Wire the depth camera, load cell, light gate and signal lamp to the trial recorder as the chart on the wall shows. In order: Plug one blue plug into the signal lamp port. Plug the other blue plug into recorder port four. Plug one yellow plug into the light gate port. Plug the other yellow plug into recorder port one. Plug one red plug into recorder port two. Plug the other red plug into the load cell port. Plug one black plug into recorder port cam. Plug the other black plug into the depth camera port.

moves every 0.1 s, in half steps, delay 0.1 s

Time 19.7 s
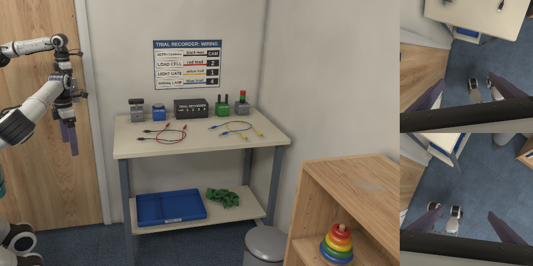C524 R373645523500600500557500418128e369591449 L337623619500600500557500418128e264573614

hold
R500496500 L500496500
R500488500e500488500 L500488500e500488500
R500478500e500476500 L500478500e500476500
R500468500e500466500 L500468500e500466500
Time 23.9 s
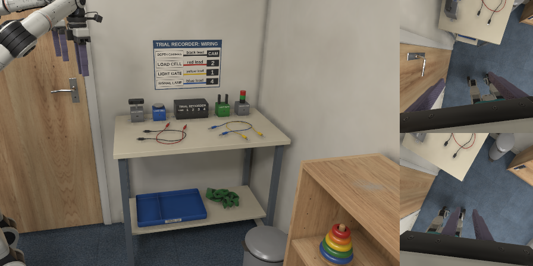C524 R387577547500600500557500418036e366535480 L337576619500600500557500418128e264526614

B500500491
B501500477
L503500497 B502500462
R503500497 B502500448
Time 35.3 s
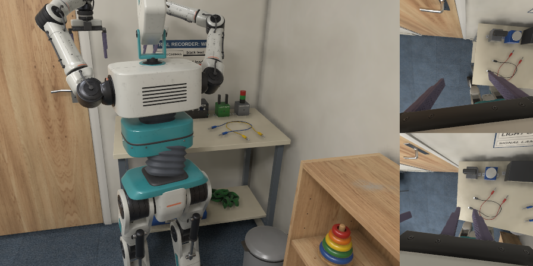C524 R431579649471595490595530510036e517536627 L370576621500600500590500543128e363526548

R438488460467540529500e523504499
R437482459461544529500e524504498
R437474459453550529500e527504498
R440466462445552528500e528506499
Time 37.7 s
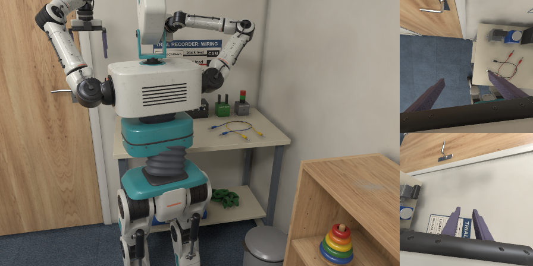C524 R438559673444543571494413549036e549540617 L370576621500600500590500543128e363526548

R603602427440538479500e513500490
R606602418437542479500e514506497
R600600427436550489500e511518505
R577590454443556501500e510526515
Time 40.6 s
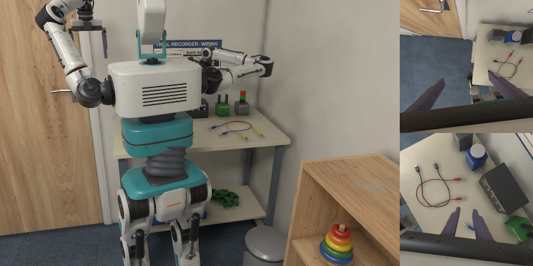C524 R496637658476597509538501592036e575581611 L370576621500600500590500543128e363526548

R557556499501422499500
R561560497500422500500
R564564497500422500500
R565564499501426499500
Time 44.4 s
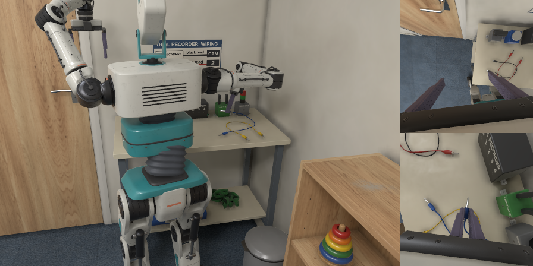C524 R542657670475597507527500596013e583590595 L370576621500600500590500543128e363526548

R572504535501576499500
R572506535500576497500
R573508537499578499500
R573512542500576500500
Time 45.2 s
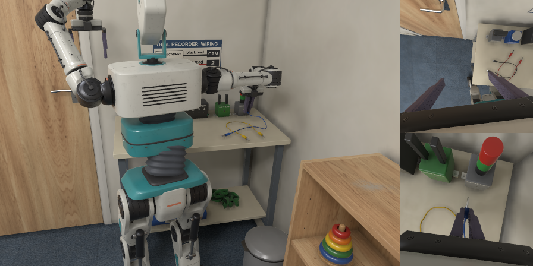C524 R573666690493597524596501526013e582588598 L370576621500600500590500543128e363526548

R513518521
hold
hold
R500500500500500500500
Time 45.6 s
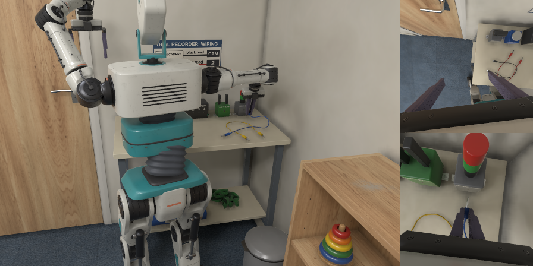C524 R576669694494597525598500522013e579587604 L370576621500600500590500543128e363526548

R497500503
R489500514
R484500526
R488500527
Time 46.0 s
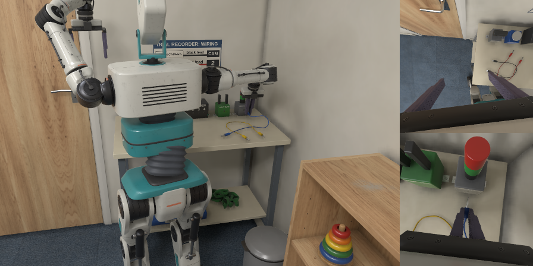C524 R574669696494597525598500522013e578587605 L370576620500600500590500543128e363526548

R495500523
R496500521
R493500524
R494500530
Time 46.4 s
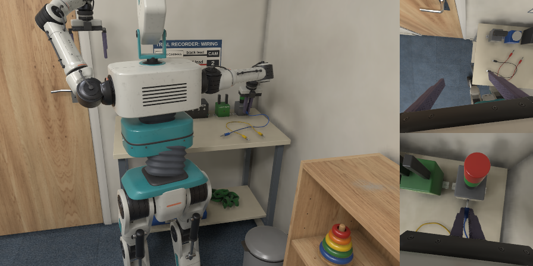C524 R573669701494597525598500522013e575586611 L370576620500600500590500543128e363526548

R492500534e472490535 Le500500500
R491500536
R491500538
R494500533
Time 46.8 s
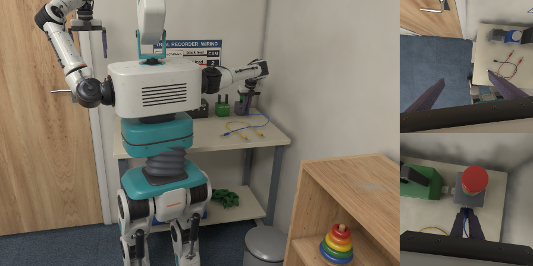C524 R572669706494597523598501522013e570584618 L370575620500600500590500543128e363526548

R496500518
R499500507
R500500497
R500500494
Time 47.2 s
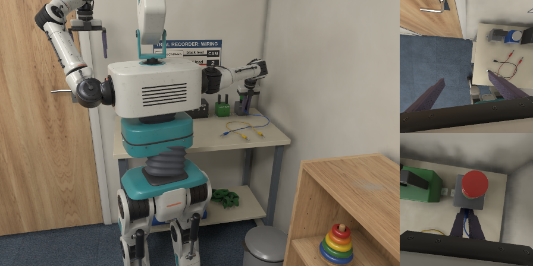C524 R572669706495597524598500522013e569584619 L370576620500600500590500543128e363526548

hold
hold
hold
hold
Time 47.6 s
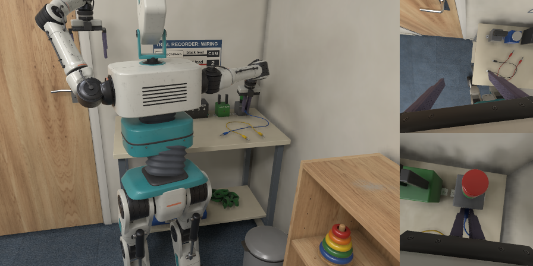C524 R572669706495597525598500522013e571584617 L370576621500600500590500543128e363526548

hold
hold
hold
hold
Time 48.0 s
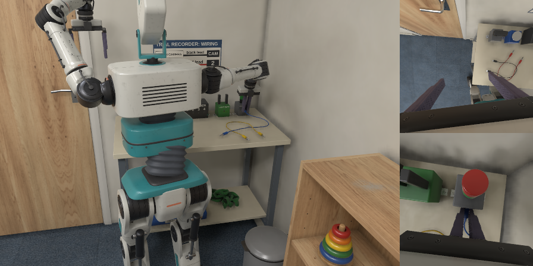C524 R572669706495597525598500522013e571584617 L370576621500600500590500543128e363526548

hold
hold
hold
hold
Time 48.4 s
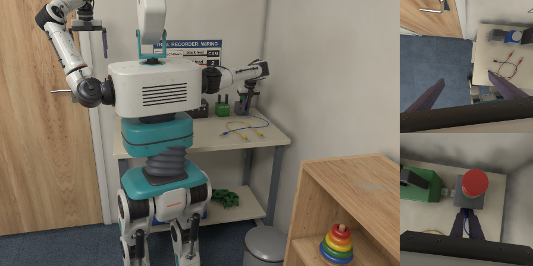C524 R572669706495597525598500522013e571584617 L370576621500600500590500543128e363526548

hold
hold
hold
hold
hold
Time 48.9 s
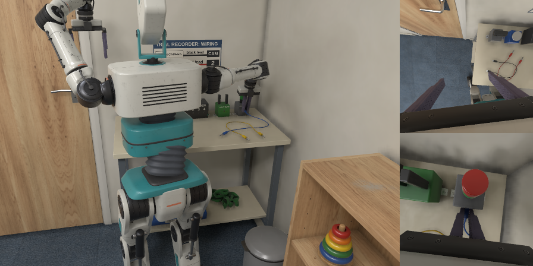C524 R572669706495597525598500522013e571584617 L370576621500600500590500543128e363526548

R501498496500500500518
hold
hold
R500498497
R500490497
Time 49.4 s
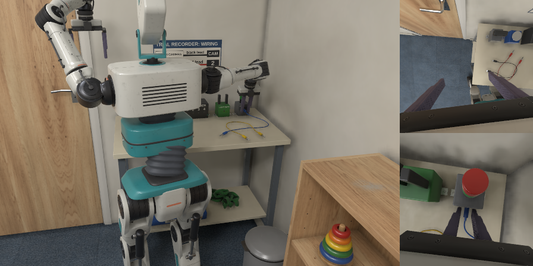C524 R572669706495597525598500522031e571584616 L370576621500600500590500543128e363526548

R500462489500498500500
R494440475499490501506
R479432452499474501500
R466440434500458500500
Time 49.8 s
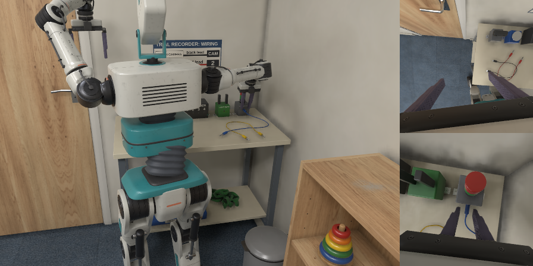C524 R570660702493597525596500527037e576585609 L370576621500600500590500543128e363526548

R460456423500444500500
R456472419499436499500
R454484423497430500500
R457492429497428500500
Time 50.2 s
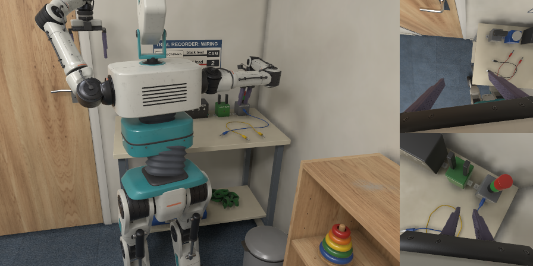C524 R563651687485597522580499560037e582589598 L370576620500600500590500543128e363526548

R462500430499428501500
R463502432499430501500
R463500432497430500500
R465500433497430500500e503510489
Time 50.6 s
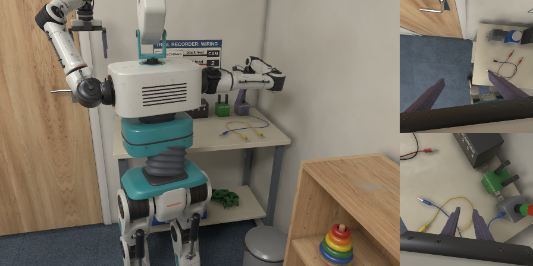C524 R554650672477597511538499593037e584591591 L370576621500600500590500543128e363526548

R466504431499430501500e504510484
R467508430499430501500e504506484
R464516427497430500500e503510486
R462528424499432501500
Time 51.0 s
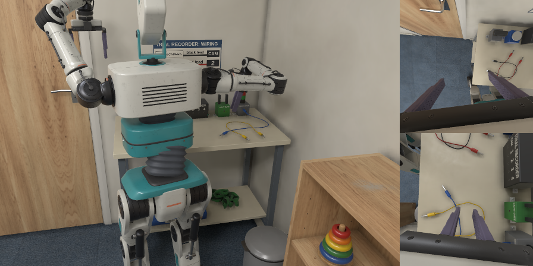C524 R547651657475597497485499599037e585593587 L370576621500600500590500543128e363526548

R463540423499436501500
R469546429497444500500
R475538448499460501500
R484526468499478501500
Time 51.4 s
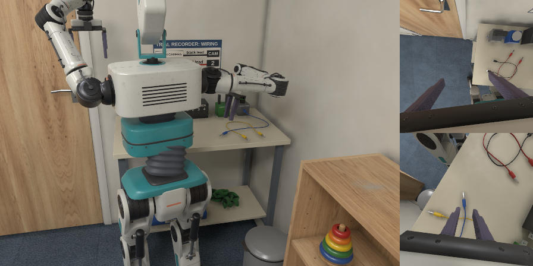C524 R538660639480597484437500578037e586594583 L370576620500600500590500543128e363526548

R493510487500492500500
R500502497500498500500
hold
hold
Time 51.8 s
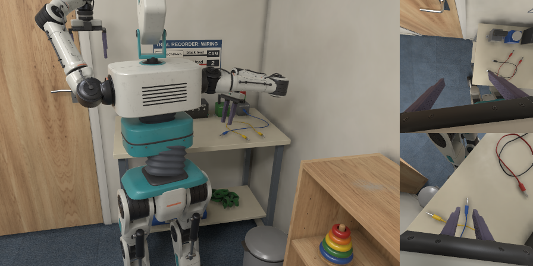C524 R537662636481597483432500573037e586594583 L370576621500600500590500543128e363526548

R497524500500494500500
R496546502500490500500
R497552503500490500500
R499550501500492500500e496500516
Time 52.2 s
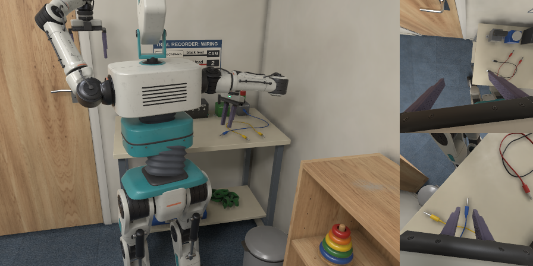C524 R536667636482597481429500571037e586594584 L370576620500600500590500543128e363526548

R497542500
R499530501
R501518499
hold
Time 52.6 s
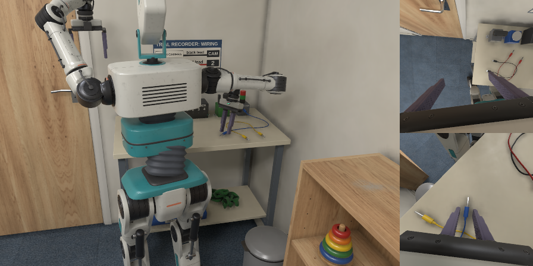C524 R536676637483597480427501568037e585593587 L370576621500600500590500543128e363526548

hold
R500500500500500500464
hold
hold
hold
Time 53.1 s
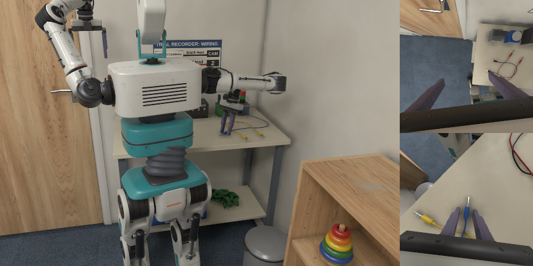C524 R536677636483597481427500568037e585593587 L370576621500600500590500543128e363526548

hold
hold
R499494501
R497468503500504500500
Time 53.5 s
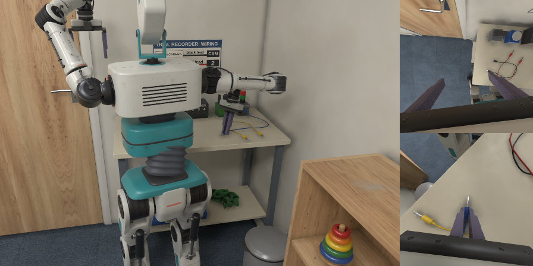C524 R536677636483597481427500568013e585593587 L370576621500600500590500543128e363526548

R496440507500512500500
R488428519500536500500
R479430530500558500500e500512494
R477448536500568500500
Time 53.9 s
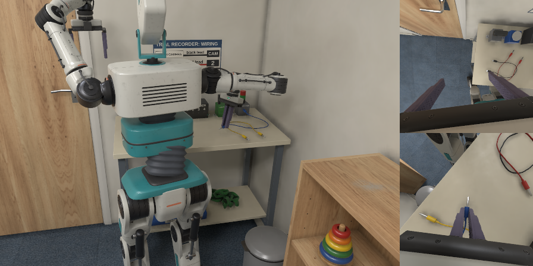C524 R534666639480597484437500577013e586593585 L370576620500600500590500543128e363526548

R475468537499572501500
R474484539499572501500
R475496540500572500500
R477502539500572500500e497502509
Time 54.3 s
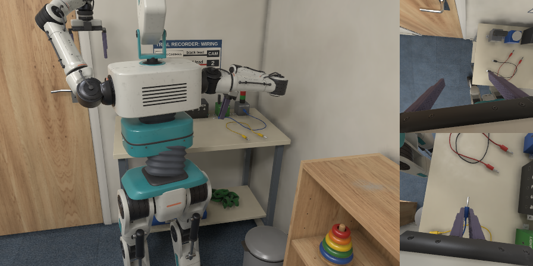C524 R529658647474597496485500599013e586594586 L370576621500600500590500543128e363526548

R477502539501572501500
R477502539501572501500
R478504537500572500500
R481504537500574500500
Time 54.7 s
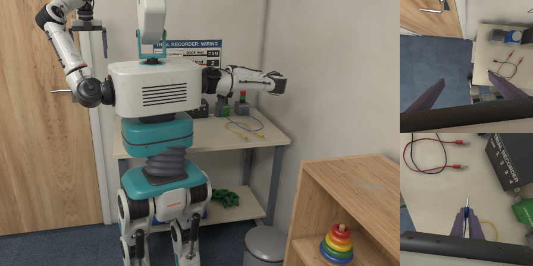C524 R524659656477597512546500589013e585592590 L370576621500600500590500543128e363526548

R481504537501574501500
R478506540501572501500
R478512543500570500500
R473528557500560500500
